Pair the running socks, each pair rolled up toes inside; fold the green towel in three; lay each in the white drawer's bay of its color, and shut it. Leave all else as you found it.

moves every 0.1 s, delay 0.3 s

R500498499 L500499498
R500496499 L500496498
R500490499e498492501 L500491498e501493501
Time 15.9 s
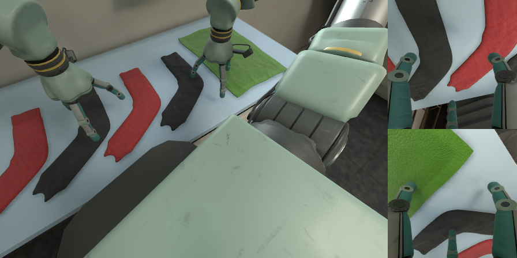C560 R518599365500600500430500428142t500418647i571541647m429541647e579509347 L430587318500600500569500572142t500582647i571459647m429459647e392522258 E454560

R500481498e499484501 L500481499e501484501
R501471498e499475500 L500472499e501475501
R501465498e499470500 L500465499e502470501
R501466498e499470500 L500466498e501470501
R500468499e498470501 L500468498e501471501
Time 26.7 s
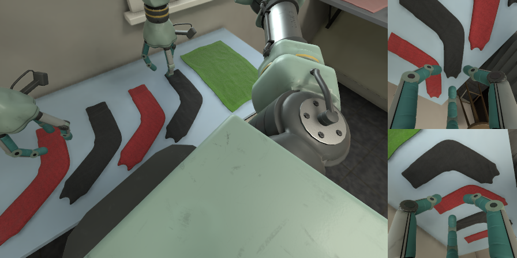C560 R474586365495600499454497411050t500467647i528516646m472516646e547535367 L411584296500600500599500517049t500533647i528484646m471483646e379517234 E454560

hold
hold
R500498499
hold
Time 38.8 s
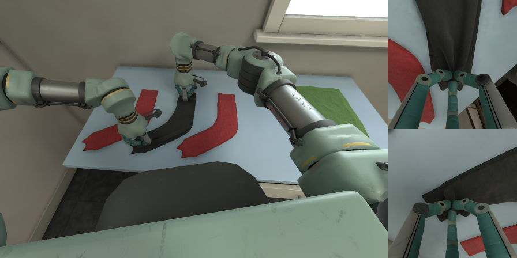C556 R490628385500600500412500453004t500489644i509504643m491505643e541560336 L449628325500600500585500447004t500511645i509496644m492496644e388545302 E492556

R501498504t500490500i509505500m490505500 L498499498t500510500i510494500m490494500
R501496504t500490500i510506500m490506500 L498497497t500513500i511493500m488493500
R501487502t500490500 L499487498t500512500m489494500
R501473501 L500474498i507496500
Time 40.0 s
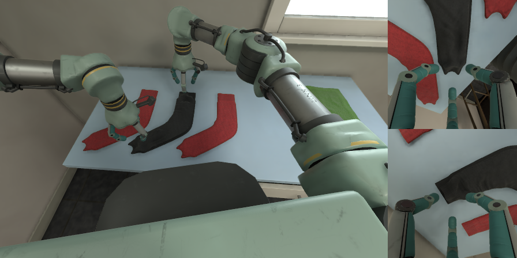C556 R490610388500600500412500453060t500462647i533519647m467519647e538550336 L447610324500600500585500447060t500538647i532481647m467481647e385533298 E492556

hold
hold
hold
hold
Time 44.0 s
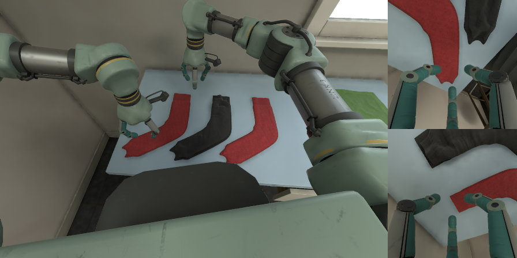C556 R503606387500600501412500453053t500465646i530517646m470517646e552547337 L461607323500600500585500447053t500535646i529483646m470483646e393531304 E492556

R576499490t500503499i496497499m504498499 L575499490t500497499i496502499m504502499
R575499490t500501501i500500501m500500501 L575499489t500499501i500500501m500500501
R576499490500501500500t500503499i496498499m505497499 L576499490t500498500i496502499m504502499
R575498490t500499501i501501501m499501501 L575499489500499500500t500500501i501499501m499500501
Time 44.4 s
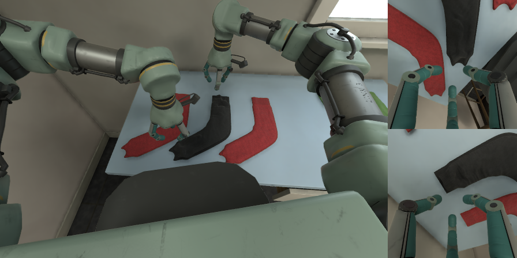C556 R526606384500600501411500454048t500468646i528516646m473516646e574548334 L483607321499600500585501447048t500532646i527484646m473484646e412532315 E492556

R575498490500501500500t500499500 L575498490m499500500
R574498490 L574499489
R574502490i501500500 L573502490i501500500
R571506491 L570506490
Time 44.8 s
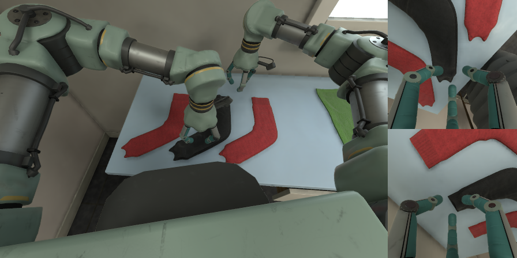C556 R549606381500600500411500455044t500469646i526515646m475514646e592549328 L506607318499600500585501448044t500531646i526485646m474485646e435533321 E492556

R557514493 L557514492
R540519495 L540519494
R521517496 L522517496
hold
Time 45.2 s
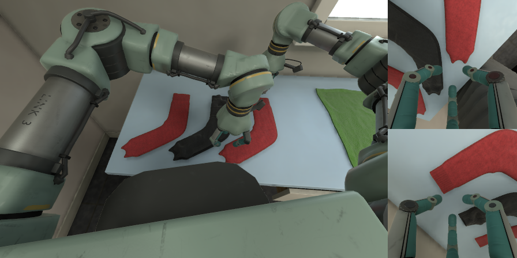C556 R571608379499600500411500455047t500468646i527515647m473516647e606550319 L528608315499600499586501448046t500531647i527485647m473485647e457535320 E492556

R502503498
hold
hold
hold
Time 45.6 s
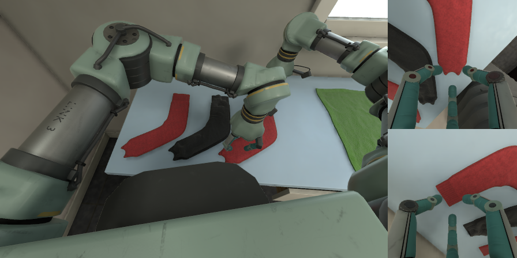C556 R578613378500600500411500455047t500468646i527515646m473516647e610553315 L536613314499600500586501448046t500531647i527485647m473485647e467539319 E492556

hold
R498498499500501500500 L498499499
R496498500 L497499499
hold
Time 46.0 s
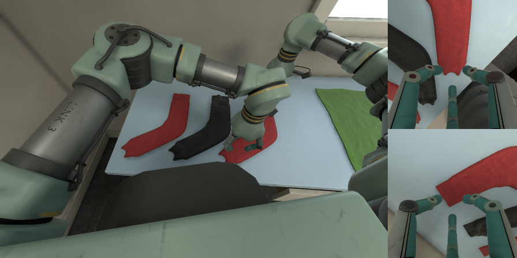C556 R579613378500600500411500455047t500468646i527515646m473516647e611553315 L536613314499600500586500448046t500531647i527485647m473485647e468539319 E492556

hold
hold
hold
R499504498 L499505499
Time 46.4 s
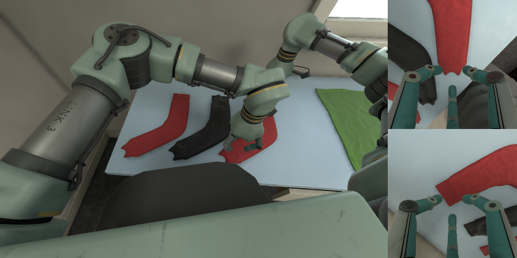C556 R578613378500600500410500456047t500468646i527515646m473516647e610553315 L536613314499600500586500448046t500531647i527485647m473485647e467539319 E492556

R499511498 L499512499
R499522498 L498522499e501521501
R500529498e497513501 L498529499
R500535498 L498535499
R500535498 L499535499
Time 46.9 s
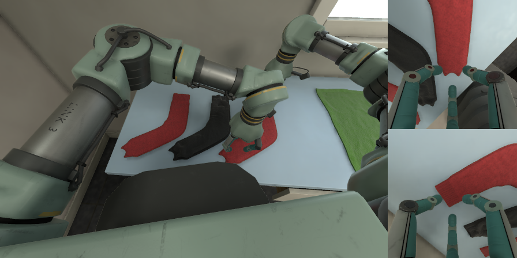C556 R578615378500600500410500456047t500468646i527515646m473516647e610554315 L536615314499600500586500448046t500531647i527485647m473485647e467540319 E492556

R499531498 L499532498
R499525498t500504500i497498500m504497500 L499526498t500495500i496502500m504502500
R499515497i496498500 L499516499
R499507495t500508500i492496500m505497500 L501507500t500494500i495502500m504502500
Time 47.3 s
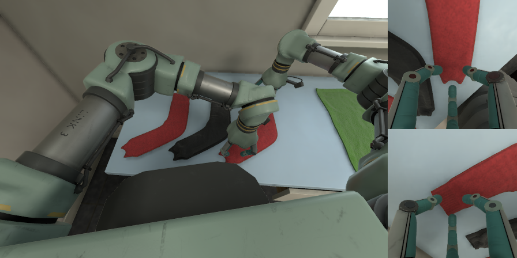C556 R578625378500600500410500456047t500468646i527515646m473516647e610558315 L535625314499600500586500448046t500531647i527485647m473485647e468547319 E492556

R499502494t500504500i496498500m505497500 L501502500t500494500i495503500m504502500
R500502493t500507500i493496500m508496500 L502502501t500491500i493504500m507504500
R500502493i496498500m505498500 L502502501t500495500m509505500
R500502493t500508500i493496500m507497500 L502502501t500492500i493504500m507504500
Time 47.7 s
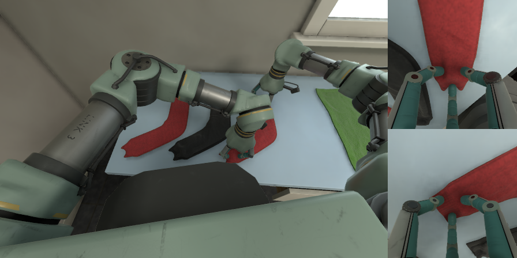C556 R578630378499600500410500456036t500474646i522513646m477513647e610561315 L536630315500600500585500448037t500526647i523487646m477487646e469551319 E492556

R500502492t500505500i497498500m502499500 Li492505500m509505500
R500502492t500507497i491494496m510495496 L501502500i497502500m504502500
Rt500513493i482490490m519490489 L501502500t500496500i496503500m504502500
Rt500517491i478487486m523487485 Lt500497499i497502498m504502498
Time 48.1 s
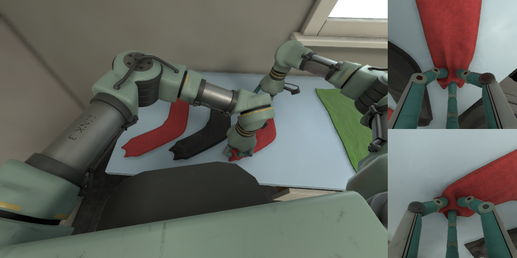C556 R578630377499600500410500456021t500482646i516510646m484509646e611561315 L537630315500600500586500448019t500517646i515491646m485491646e469551319 E492556

Rt500513494i483490489m517490489 Lt500491495i488507493m513508492
Lt500485492i480512487m521512486
Rm517491489 Lt500484491i479512486m521513485
R499497498t500512494 L498499499
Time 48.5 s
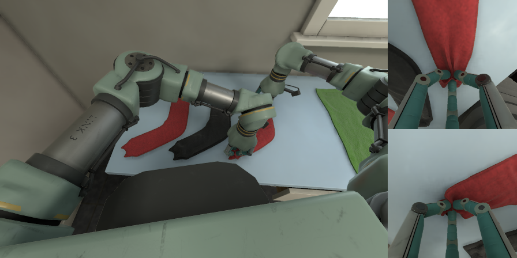C556 R578631375500600500410500456003t500489643i509504642m492504643e612561313 L537630315500600500585500448008t500512646i511494645m489494646e470551319 E492556

R499491498i483491489 L498492499
R499482499 L498483499
R499469499m518490488 L499470498
R499459499t500513493 L499460498
R499455498 L499456498
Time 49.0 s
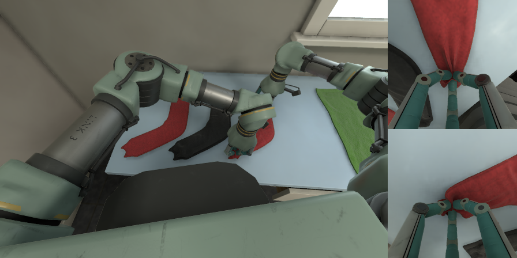C556 R578630375500600500410500456003t500490644i509504643m492504643e612561313 L537630315499600500585500448003t500510644i509495644m492496645e470551319 E492556

R499457498 L499458498
R499469499i482491488 L499469499
hold
L499492499
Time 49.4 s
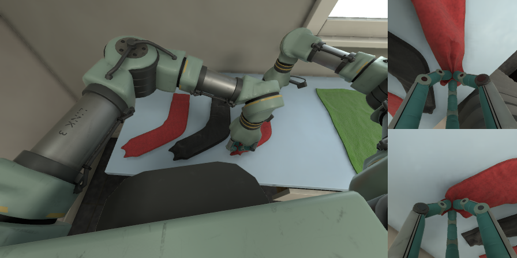C556 R578619375500600500410500456003t500490644i509504643m492504643e613556313 L537619315500600500586500448003t500510644i509495645m492496645e469544319 E492556

hold
hold
hold
R490490499 L490490499e492498502
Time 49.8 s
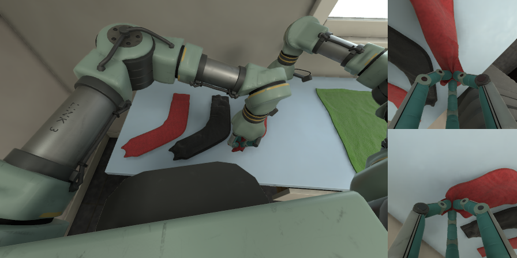C556 R578613375500600500410500456003t500490644i509504643m492504643e613553313 L537613315499600500585500448003t500510644i509495645m492496645e469539319 E492556

R480481500 L480482500e481492504
R463472500 L463473501
R449467501 L449469501
R437471499 L437473500
R430479498 L431479498
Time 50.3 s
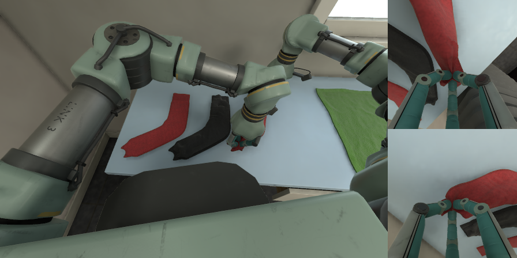C556 R576612375500600500410500456003t500490644i509504643m492504643e612552314 L535612315499600500585501448003t500510644i509495645m492496645e466538319 E492556

R427488496 L428488496
R426495496 L427495495
R425498495 L426499495
R425499495 L425500494e426503489
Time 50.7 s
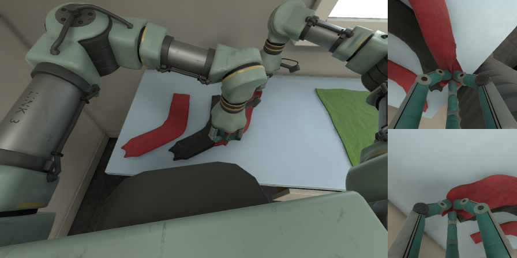C556 R560604375500600500410500456003t500490644i509504643m492504643e604547320 L519604316500600500586500448003t500510644i509495645m492496645e450532321 E492556

R424500495 L425500494e425502484
R424500495 L425500494
R425500495 L425501494
R426501495 L426502495
